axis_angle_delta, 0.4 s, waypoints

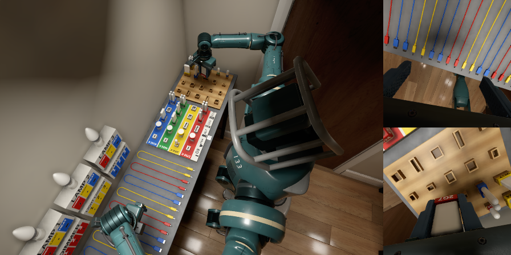R 360 -485 141, 0 -2 -100, 92 -38 0, 35. L 394 314 234, 0 0 -100, 0 -100 0, 110. Base. Camera 169 322 1045, 16 -46 -87, -96 -27 -4

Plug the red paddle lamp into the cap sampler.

right position: -1.0 9.5 1.9; rotation: 0.01 -0.01 -1.00 25.2; gripper: 0.0
base: 0.0 0.0 0.0
